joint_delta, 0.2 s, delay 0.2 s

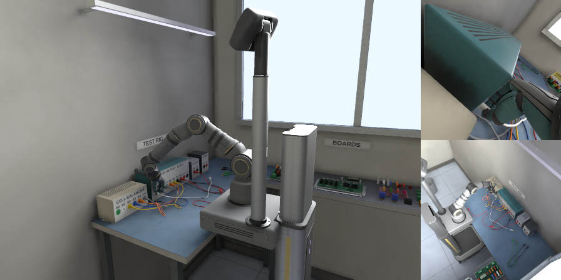R joints -4 47 13 88 -54 60 140, 549 13 54, 16 5 -99, 2 -100 -5, 5, tips 11 30 104, 14 48 105, 1 47 106. Torso joints 578. Base. Camera -375 999 625, 50 -84 -22, -86 -51 -2

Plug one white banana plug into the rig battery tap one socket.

R501485496529495484514495t505526488i503481492m502489495 B500500500
